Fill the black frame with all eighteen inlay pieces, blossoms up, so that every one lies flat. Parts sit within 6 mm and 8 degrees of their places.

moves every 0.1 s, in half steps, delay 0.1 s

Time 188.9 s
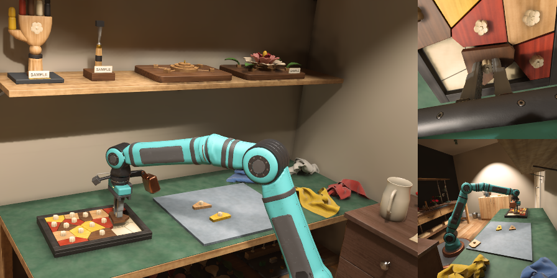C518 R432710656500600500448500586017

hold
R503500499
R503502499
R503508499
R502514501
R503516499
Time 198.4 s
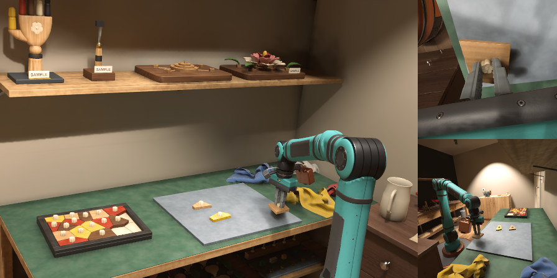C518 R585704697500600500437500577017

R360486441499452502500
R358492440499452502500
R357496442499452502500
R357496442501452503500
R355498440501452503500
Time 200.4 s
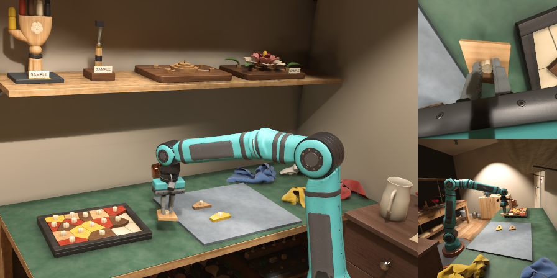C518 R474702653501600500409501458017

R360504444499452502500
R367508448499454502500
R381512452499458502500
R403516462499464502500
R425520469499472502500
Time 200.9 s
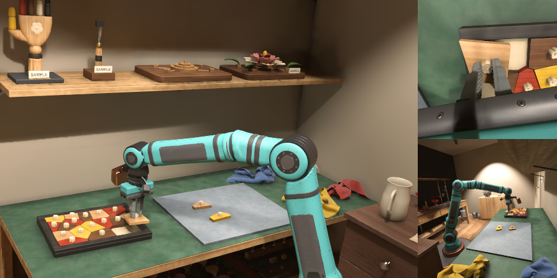C518 R448703643501600500427501432017

R449522479499482502500
R468524487
R483522494
R493520496
R498512499
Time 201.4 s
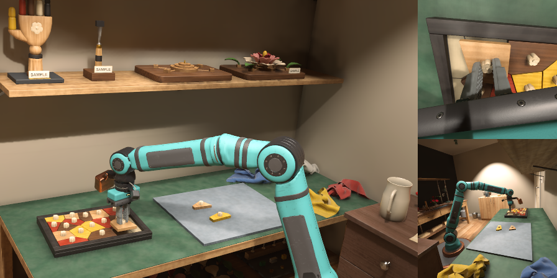C518 R439708640500600500434500425017

hold
hold
R503498499
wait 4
R504496500
hold
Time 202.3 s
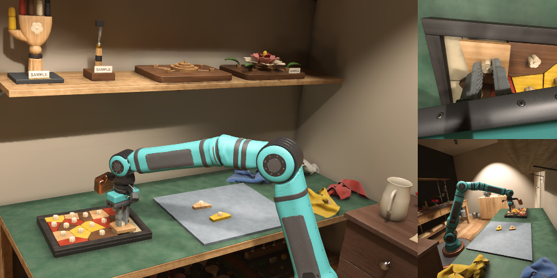C518 R438710639500600500434500425017

hold
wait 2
R502500501502496501500
R502504501
R503508499
R503514499500500500500
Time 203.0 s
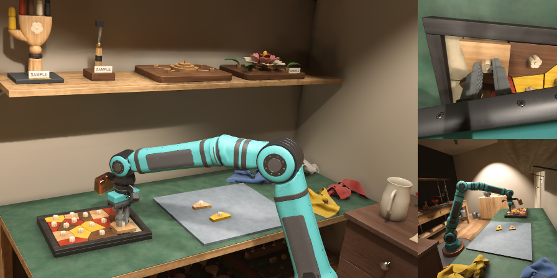C518 R439710640500600500435500424017

R503514499500502500500
R503514499
R503512499
R503508499
hold
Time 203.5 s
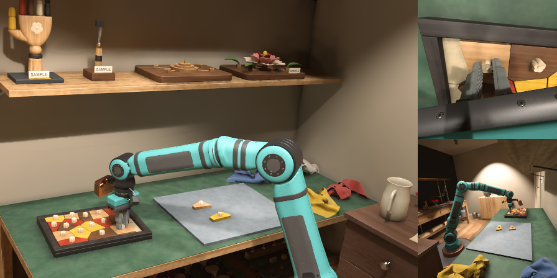C518 R439713640500600500434500424017

hold
hold
R503498499500500500513
hold
hold
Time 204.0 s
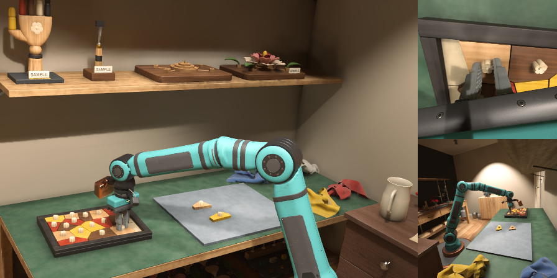C518 R439714640500600500434500425029

hold
R502490501
R502478501
R507466504
R514460511500502500500
R530462527500504500500
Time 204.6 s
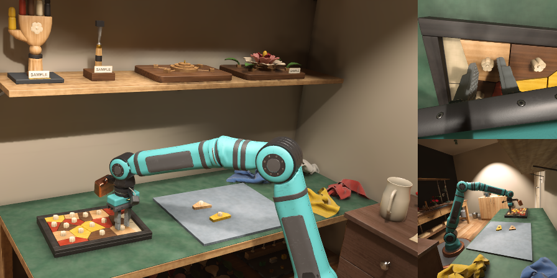C518 R439712640500600500434500425030

R549466546500508500500
R571470567499510502500
R590476586499512502500
R601484598500514500500
R608488605500516500500
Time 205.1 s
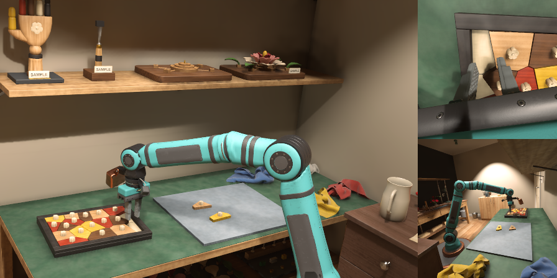C518 R448706649500600500431500428030

R610492606501516498500
R612496607501516498500
R612496607503516499500
R612496607502516501500
R612496607500516500500
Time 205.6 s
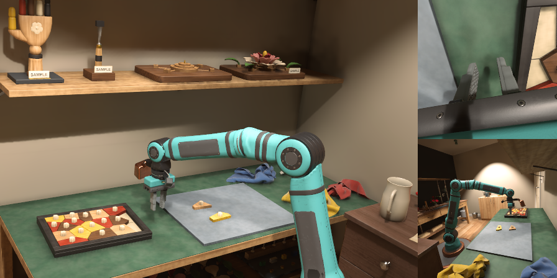C518 R469705670500600500423500436030

R611498609500516500500
R611498609501514498500
R612498607501514498500
R608500602501514498500
R599504594501514498500
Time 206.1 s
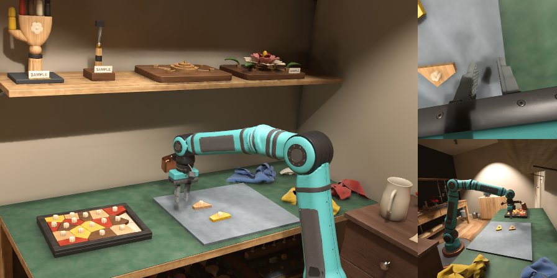C518 R491705691500600499417499444030

R583508582503512499500
R568510565503510499500
R550512548500508500500
R534514532
R521518518
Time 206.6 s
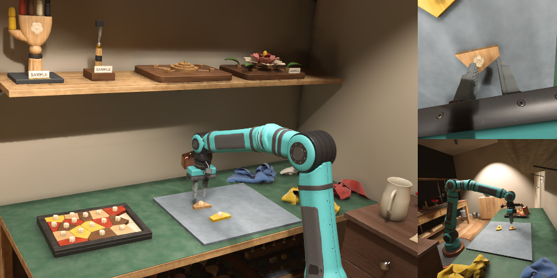C518 R507707707500600500413500451030

R512518508
R505516503
hold
hold
hold
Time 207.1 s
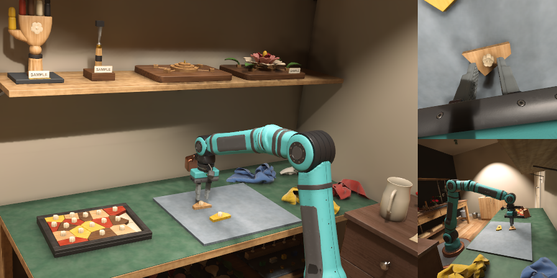C518 R509710709500600499412499452030

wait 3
R499498497
hold
hold
R499498497
hold
hold
R501506498
R501516498
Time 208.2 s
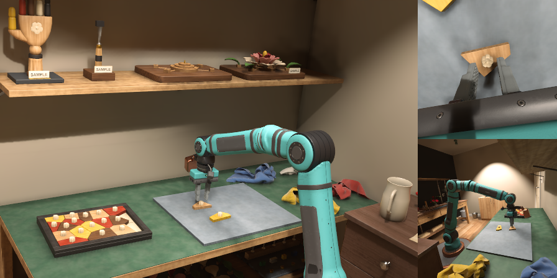C518 R509711709500600499412500452030

R501522498
R501524498
R501518498
R501512498
hold
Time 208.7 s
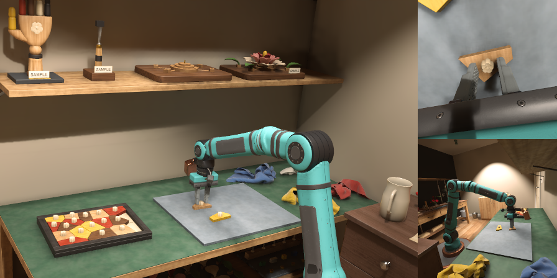C518 R509715709500600499412500452030

hold
hold
R501498498502500501470
hold
hold
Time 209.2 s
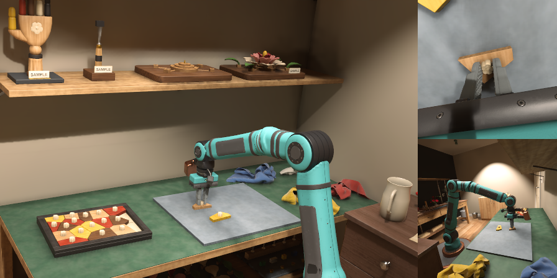C518 R509716709500600500412499452017

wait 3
R501486498
R499472497
R490456494500494500500
R478444486500486500500
R456442472500472500500
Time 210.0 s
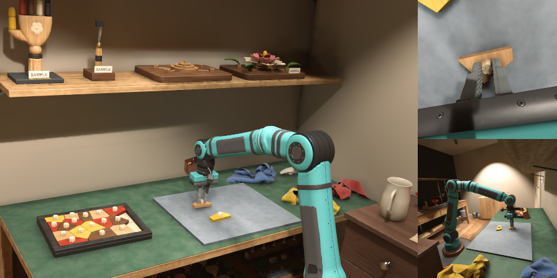C518 R509713709499600500412499452017

R436446459500458500500
R411456446500442500500
R393468434500430500500
R380478428500422500500
R377486426500420500500
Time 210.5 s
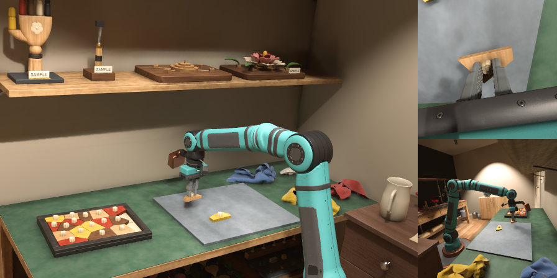C518 R496704701500600500430500428017

R375492425500418500500
R375496425499418502500
R376498423499418502500
R376498423499420502500
R376500423499420502500
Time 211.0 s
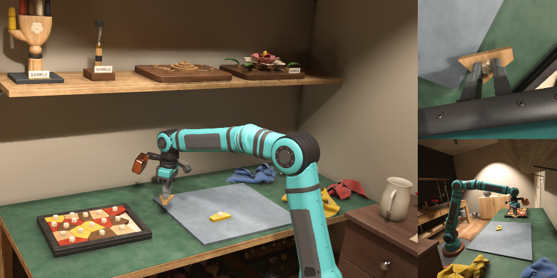C518 R471702687500600500479501402017

R375502425497420501500
R383506430497424501500
R396510436500432500500
R416514449499444502500
R436520459499456502500
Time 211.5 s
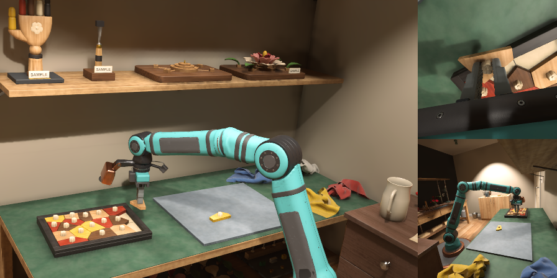C518 R447703673501600500531500405017

R456522472499470502500
R471524482500480500500
R485524490
R494520494
R501514498
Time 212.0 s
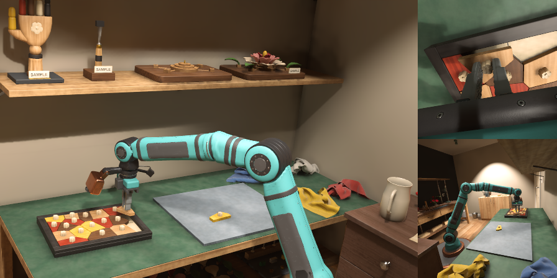C518 R437708667500600500551500414017

R503506499
hold
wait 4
R504496500
hold
hold
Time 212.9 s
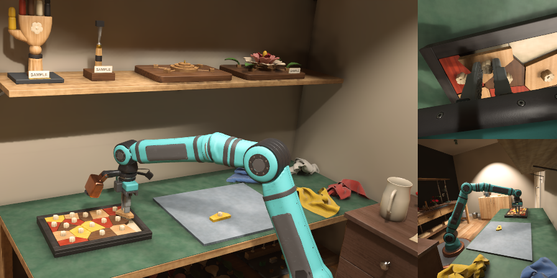C518 R437710667500600500552500414017

hold
R502496501
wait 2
R503500499
R503502499
R503508499
R501512498
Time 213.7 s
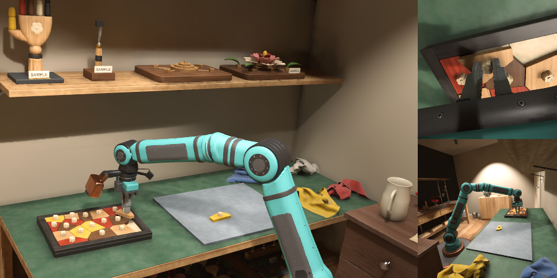C518 R437710667500600500552500414017

R501516498
R501514498
R503510499
R503506499
R503504499
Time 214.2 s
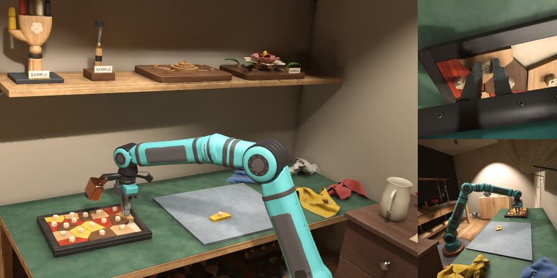C518 R437713667500600500552500414017

hold
hold
hold
R502498501500500500513
hold
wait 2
